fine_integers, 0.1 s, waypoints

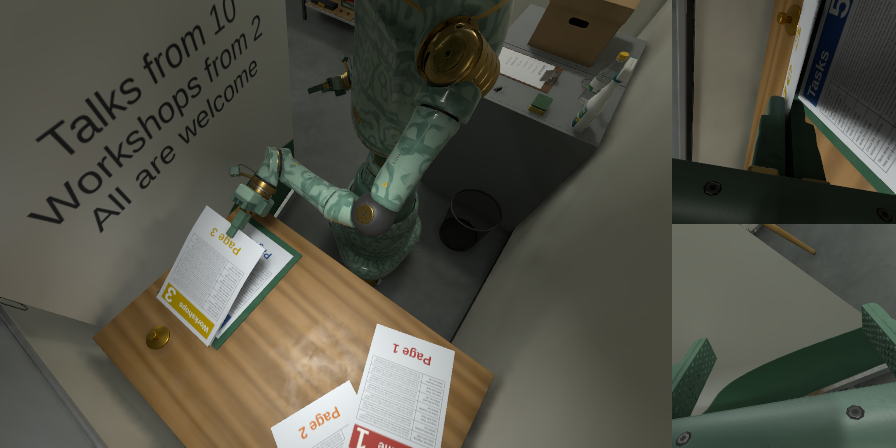R 161 -410 35, 79 -41 -45, -61 -59 -53, 110. L 555 242 170, 73 52 -45, -37 -26 -89, 2. Base. Camera 419 675 861, -15 -48 -87, -96 29 1
16150,-40970,3521,-22114,13752,-16064,11000,55541,24154,16968,-18556,9610,-5921,192,0,0,0

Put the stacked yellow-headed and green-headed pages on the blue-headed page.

16139,-40942,3589,-22178,13633,-16026,11000,53312,22597,12019,-18704,9634,-5843,0,-7,-44,-9
